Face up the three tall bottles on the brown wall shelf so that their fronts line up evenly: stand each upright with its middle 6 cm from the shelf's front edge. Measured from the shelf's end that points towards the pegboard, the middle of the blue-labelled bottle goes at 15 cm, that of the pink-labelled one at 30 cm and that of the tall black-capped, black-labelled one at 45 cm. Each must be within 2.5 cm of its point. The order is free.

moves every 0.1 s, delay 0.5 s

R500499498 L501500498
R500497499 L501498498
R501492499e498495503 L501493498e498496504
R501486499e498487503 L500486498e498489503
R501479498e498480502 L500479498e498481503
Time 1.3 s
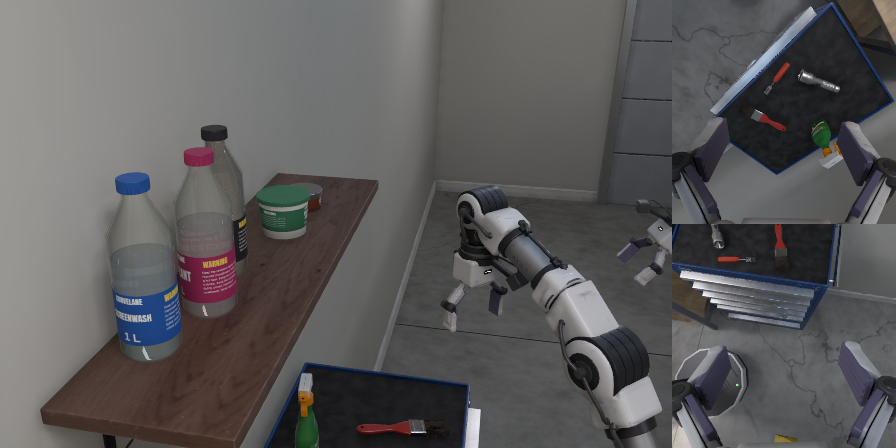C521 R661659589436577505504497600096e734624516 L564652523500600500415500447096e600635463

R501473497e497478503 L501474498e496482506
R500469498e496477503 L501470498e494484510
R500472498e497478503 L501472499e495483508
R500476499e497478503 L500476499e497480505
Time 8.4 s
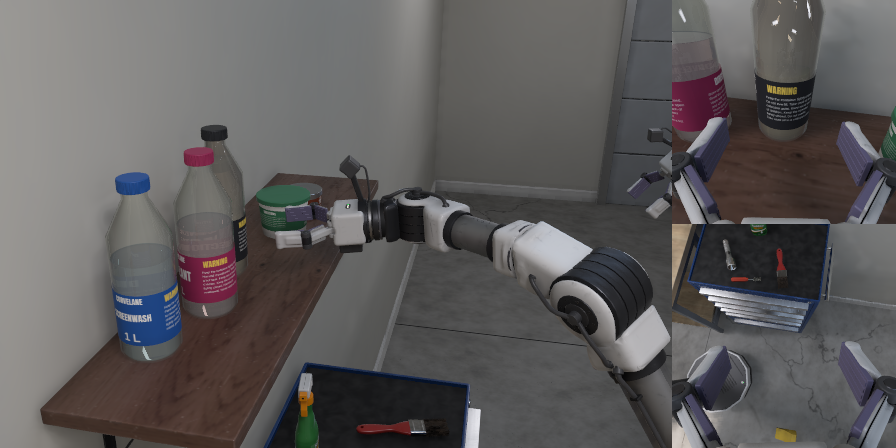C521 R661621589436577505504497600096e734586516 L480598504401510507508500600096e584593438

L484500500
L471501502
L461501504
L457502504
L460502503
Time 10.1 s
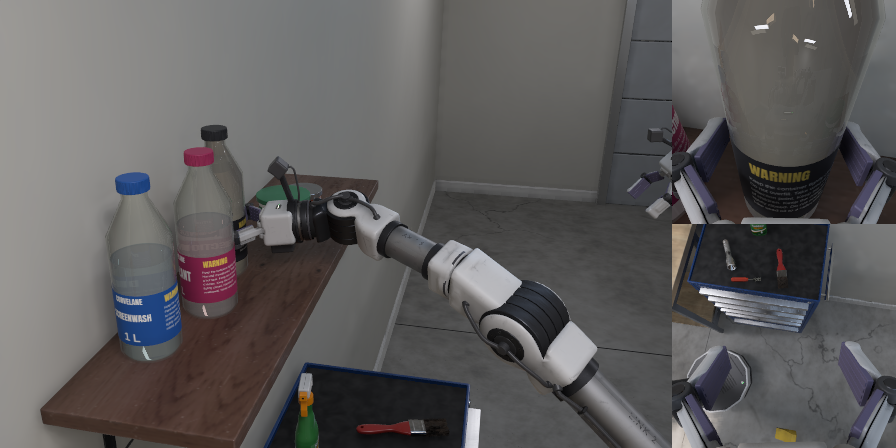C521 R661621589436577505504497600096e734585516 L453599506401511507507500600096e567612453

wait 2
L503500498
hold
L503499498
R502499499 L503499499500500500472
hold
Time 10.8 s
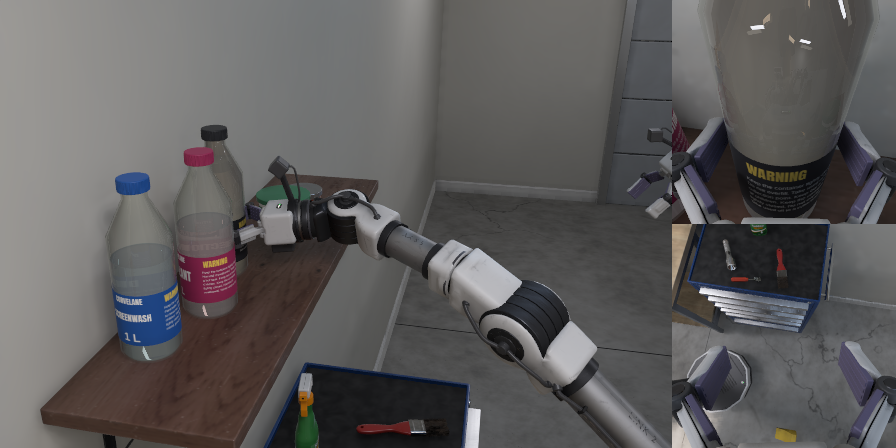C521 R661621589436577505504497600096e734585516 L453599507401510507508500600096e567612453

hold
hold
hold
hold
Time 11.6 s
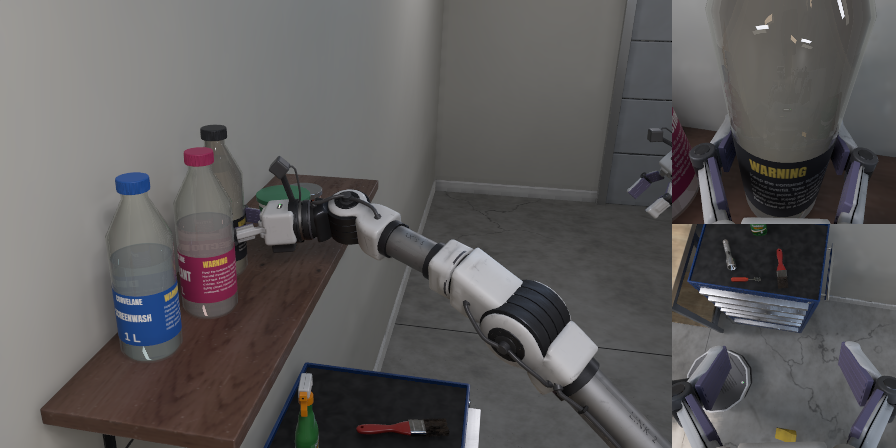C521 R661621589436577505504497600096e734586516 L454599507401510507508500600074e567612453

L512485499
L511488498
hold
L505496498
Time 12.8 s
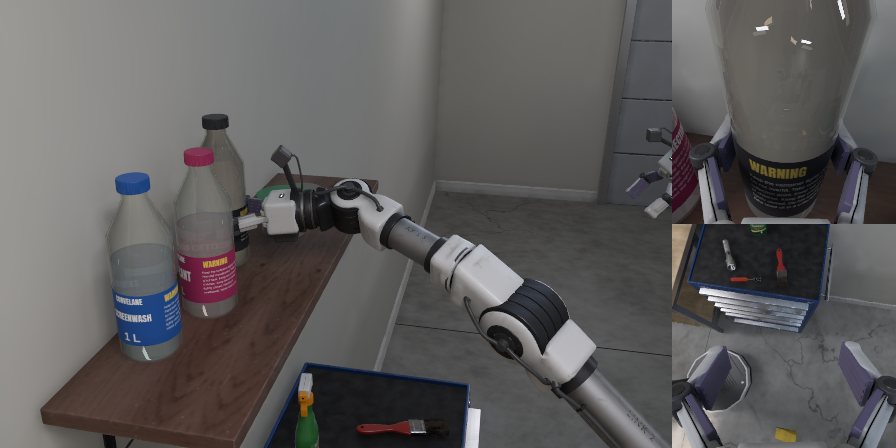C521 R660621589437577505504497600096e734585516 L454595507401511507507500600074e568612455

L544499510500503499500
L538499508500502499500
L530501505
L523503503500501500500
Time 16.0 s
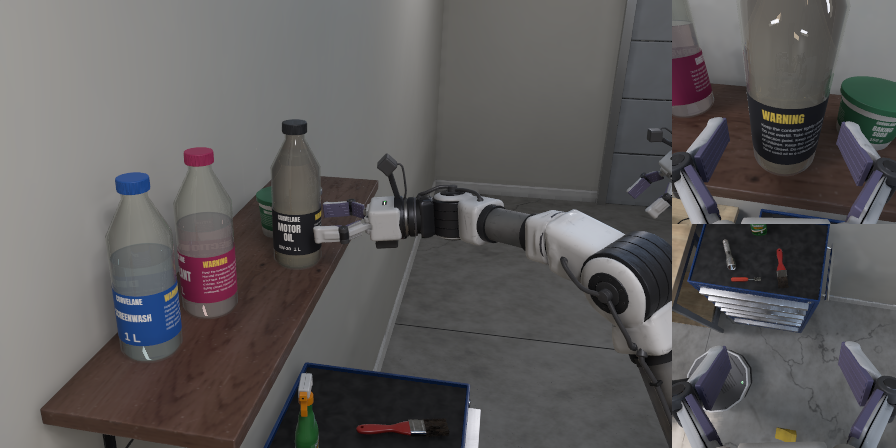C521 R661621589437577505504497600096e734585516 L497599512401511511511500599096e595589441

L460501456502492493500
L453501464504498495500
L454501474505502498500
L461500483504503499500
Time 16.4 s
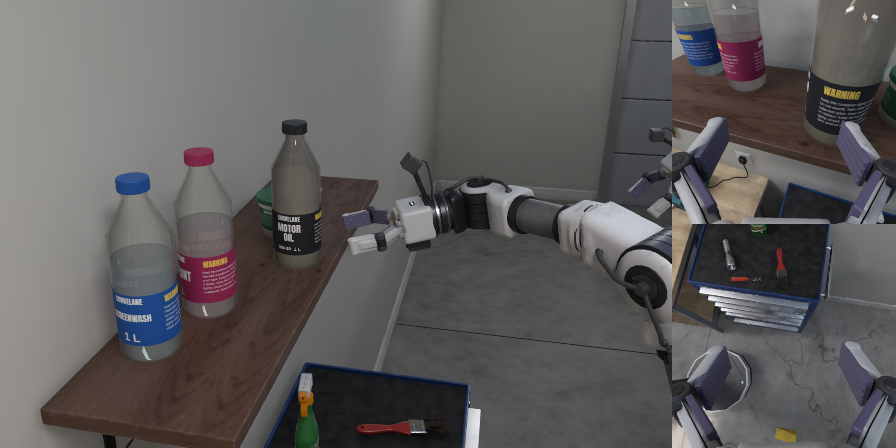C521 R662621589436577505504497600096e733586517 L506599496403521490491505599096e602585436

L473499490503503500500
L484498495502502501500
L494498498
hold
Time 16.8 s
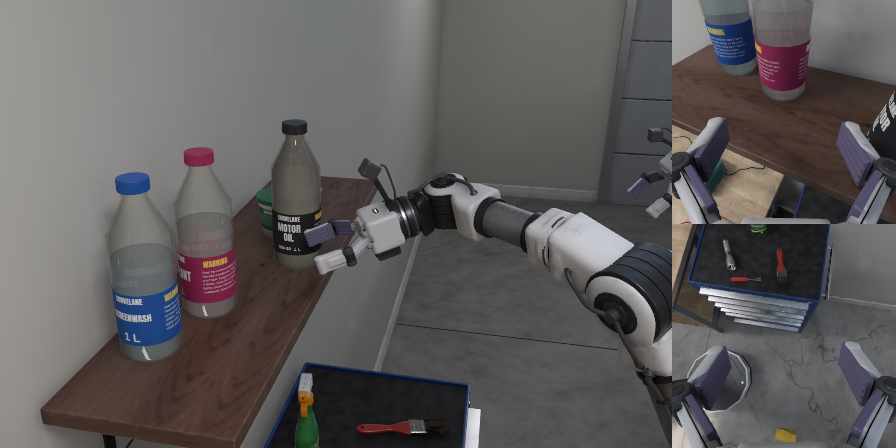C521 R661621589436577505504497600096e734586517 L491599481406530483483504598096e591588429

hold
hold
hold
hold
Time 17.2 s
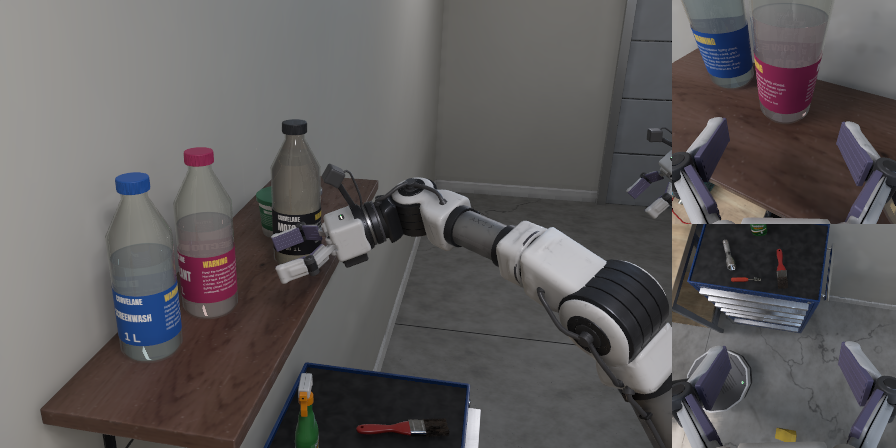C521 R661621589436577505504497600096e734586517 L480599478406532487486500599096e583591425

hold
L501499500
L501499500
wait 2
L494499498
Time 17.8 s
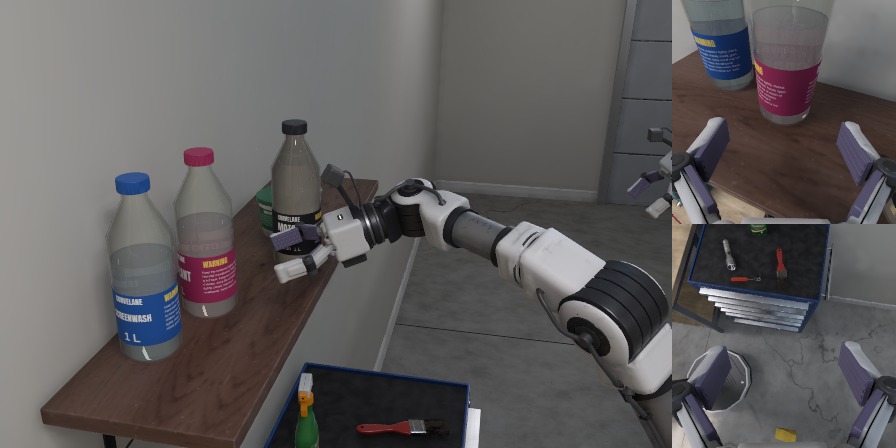C521 R661621589436577505504497600096e734586517 L480599478406531487486500599096e583592425

L486499497
L473500495
L464500494
L460500493
L462499494
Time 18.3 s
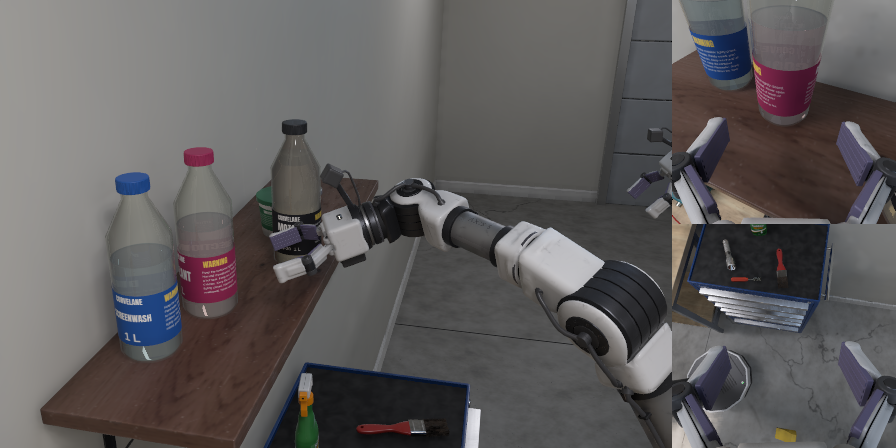C521 R661621589436577505504497600096e734586517 L480599478406531487486500599096e582592426

L469498494
L476498495500501501500
L484498496
L490498497
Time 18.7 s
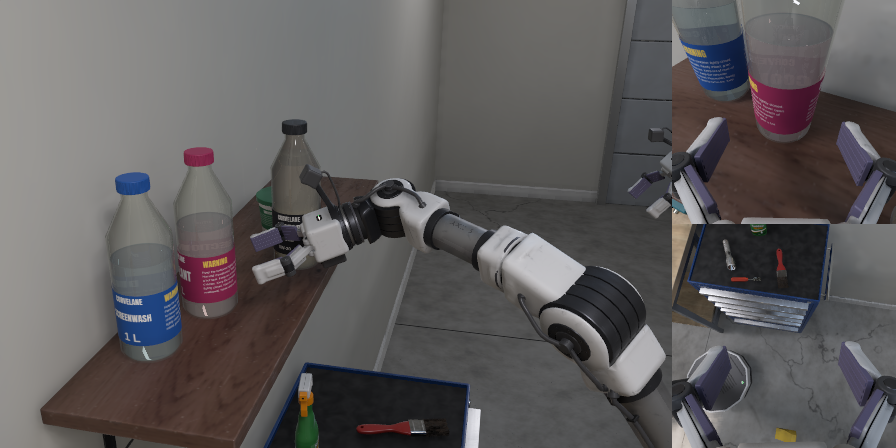C521 R661621589436577505504497600096e734586517 L470599477406531487486500599096e577596429

hold
hold
hold
L503498499
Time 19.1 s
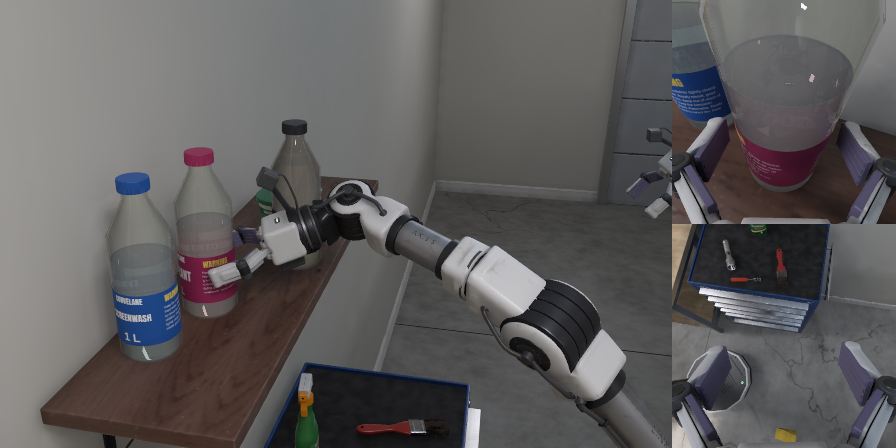C521 R661621589437577505504497600096e734586516 L456600475406532487486500599096e568603435

hold
L502498499500500500472
hold
hold
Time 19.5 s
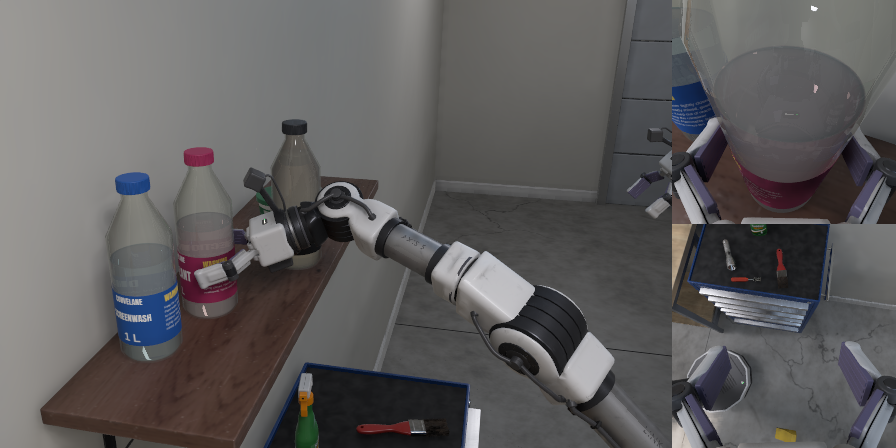C521 R661621589437577505504497600096e734586516 L453600475406531488487500599096e566606437

hold
hold
hold
L503497499
L503493499
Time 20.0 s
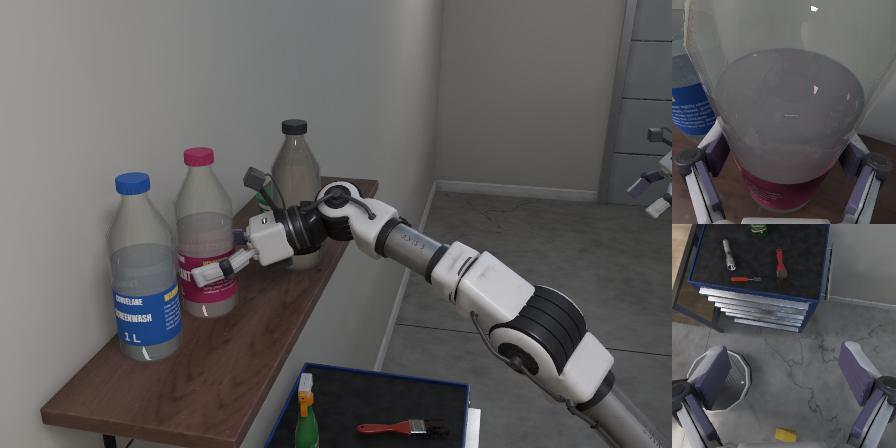C521 R661621589437577505504497600096e734586516 L453599475406531488487500599077e566606437

L504489499
L508485500
L511486500
L511489499
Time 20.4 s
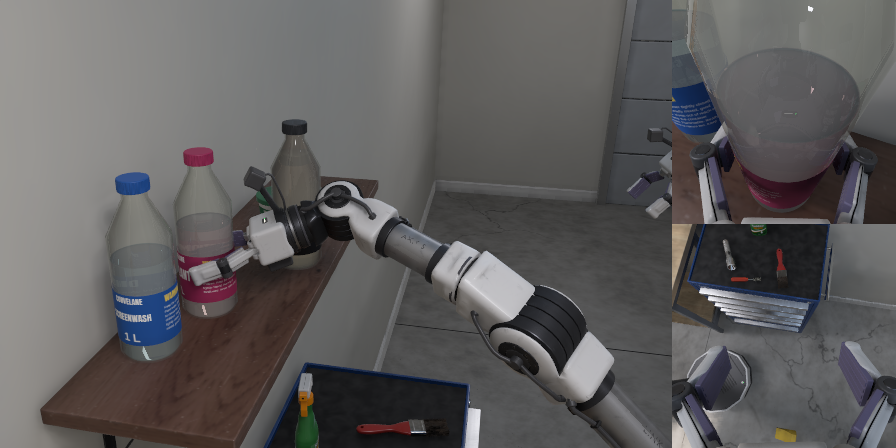C521 R661621589436577505504497600096e734586516 L453599475406531488487500599074e566606438

hold
hold
hold
hold
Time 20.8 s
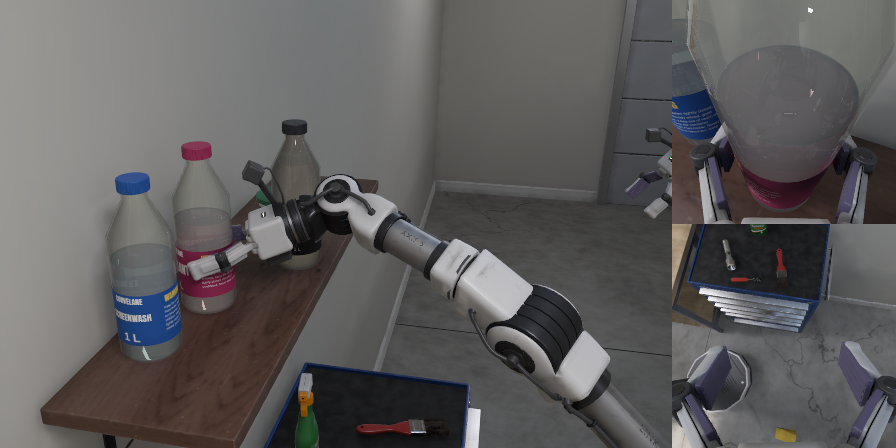C521 R660621589437577505504497600096e734586516 L453596475406532488487500599074e566606439

hold
L506496499
hold
L507496499
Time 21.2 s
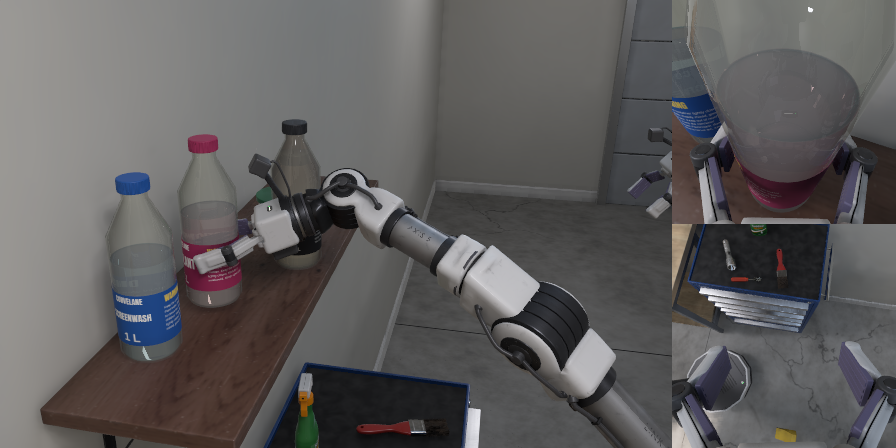C521 R661621589436577505504497600096e734585516 L455595475406531488487500599074e567606439

hold
hold
hold
L509498500500499500500
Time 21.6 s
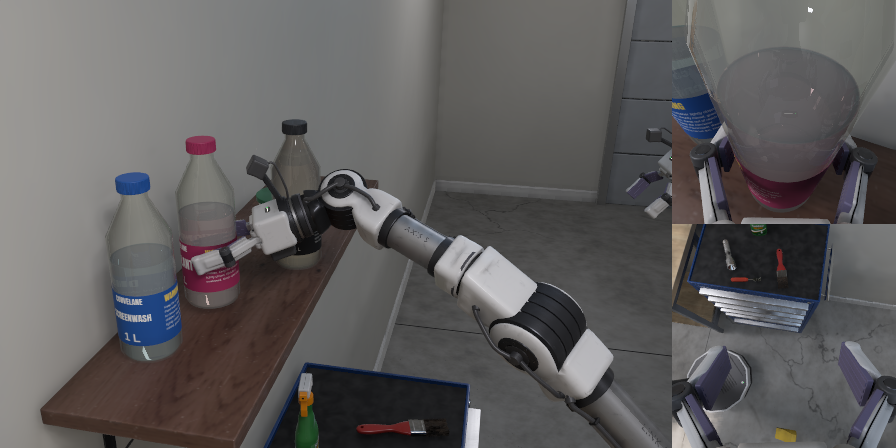C521 R661621589437577505504497600096e734586516 L455595475406531488487500599074e567605439

L518498501500497500500
L530497502500496501500
L539497504500495500500
L541496504500495500500
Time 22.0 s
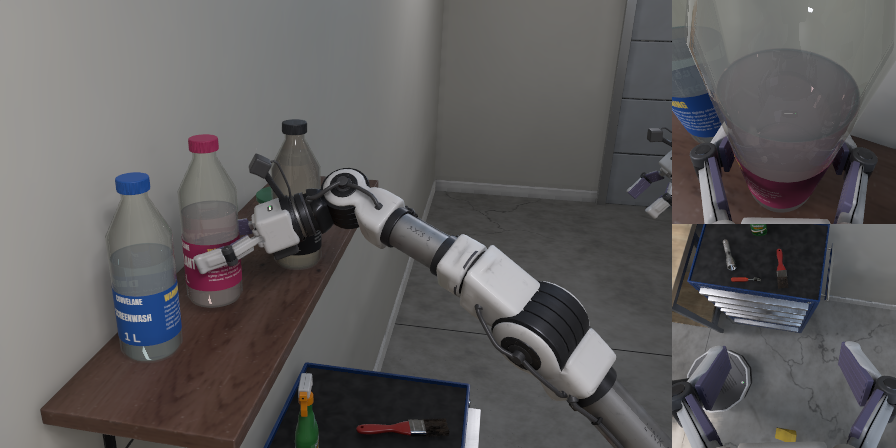C521 R661621589437577505504497600096e734586516 L455595475406531488487500599074e567605439

L537498503500495499500
L528502503500496499500
L520505501500496499500
L513507500
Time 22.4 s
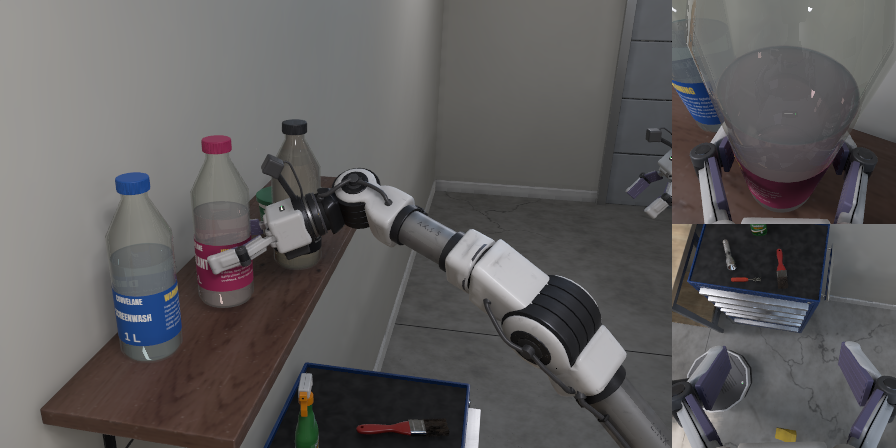C521 R660621589437577505504497600096e734586516 L461595476406531484483500599074e571602437

L508508499
L505507499
L504505499
L504502499
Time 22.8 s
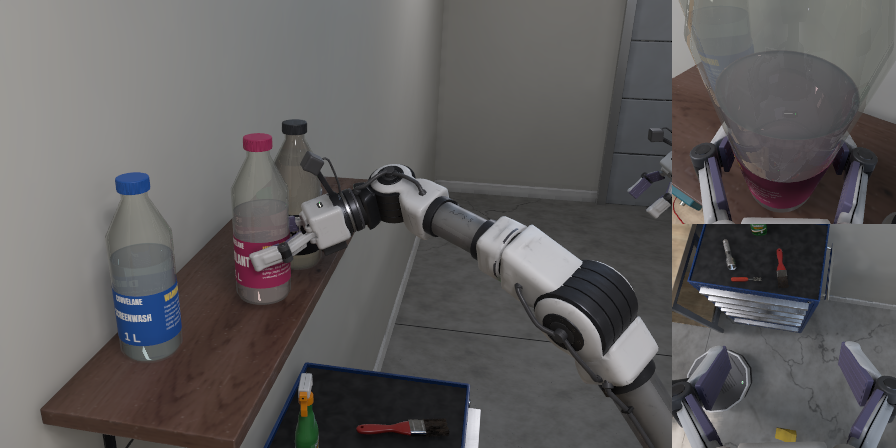C521 R661621589436577505504497600096e734586516 L474595478407531479478500597074e578596434

hold
hold
hold
hold
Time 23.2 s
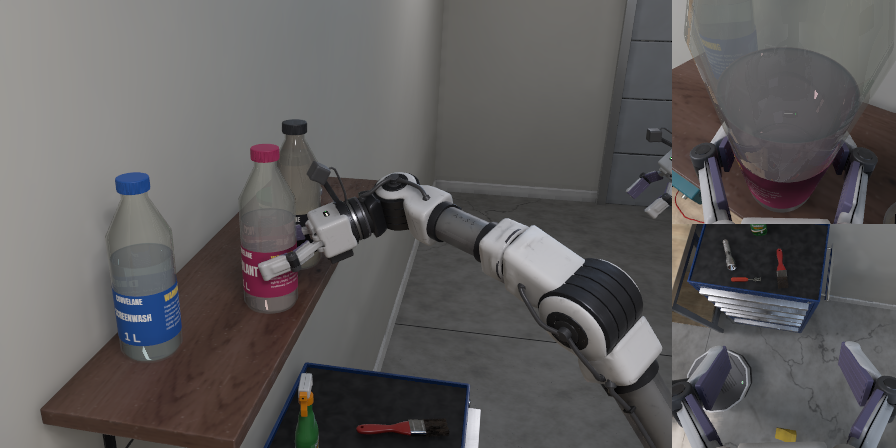C521 R661621589437577505504497600096e734586516 L475599478408531477476500597074e580595433

L502498499
hold
hold
hold
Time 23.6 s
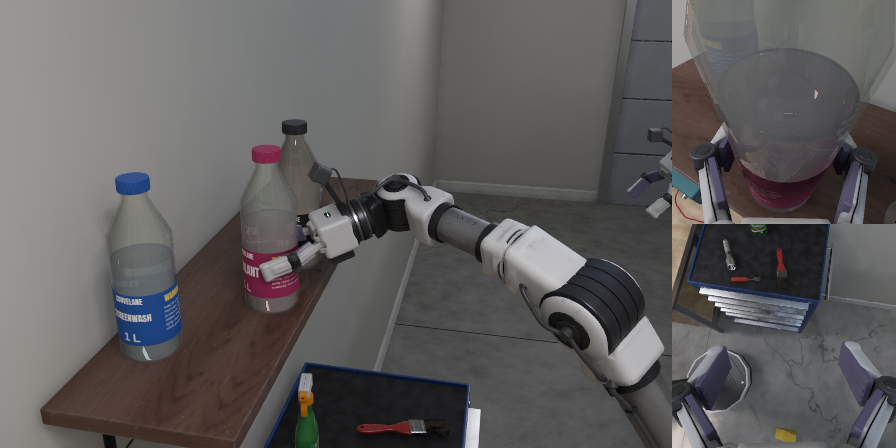C521 R661621589436577505504497600096e734585516 L476599478408531477476500597074e580594433

hold
hold
hold
hold
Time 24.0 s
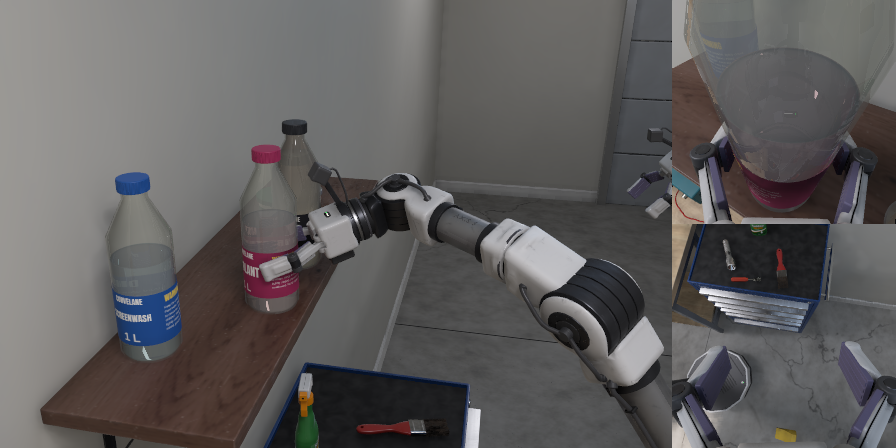C521 R661621589437577505504497600096e734586516 L476599478408531477476500597074e580595433

L502499499500500500522
hold
hold
hold
